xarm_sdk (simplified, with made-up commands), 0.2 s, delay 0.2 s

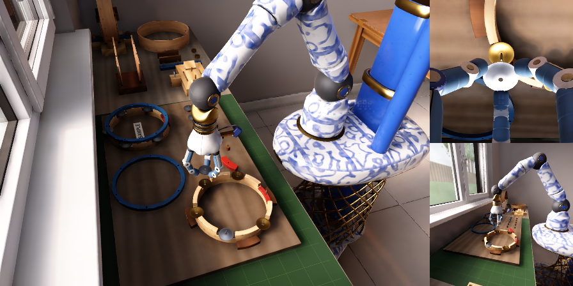R 499 101 107, 0 0 -100, 48 88 0, 33, tips 0 -25 147, 20 12 147, -21 12 147. Base. Camera 667 697 758, -23 -71 -67, -95 30 1
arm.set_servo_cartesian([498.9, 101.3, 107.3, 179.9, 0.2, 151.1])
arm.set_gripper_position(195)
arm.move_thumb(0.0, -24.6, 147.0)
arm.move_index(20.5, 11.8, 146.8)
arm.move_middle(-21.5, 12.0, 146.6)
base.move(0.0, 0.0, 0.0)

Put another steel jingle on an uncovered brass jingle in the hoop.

arm.set_servo_cartesian([497.1, 101.3, 78.3, 179.9, 0.2, 151.1])
arm.set_gripper_position(105)
arm.move_thumb(0.0, -21.7, 145.4)
arm.move_index(15.1, 8.3, 144.8)
arm.move_middle(-15.9, 8.7, 144.6)
base.move(0.0, 0.1, 0.0)
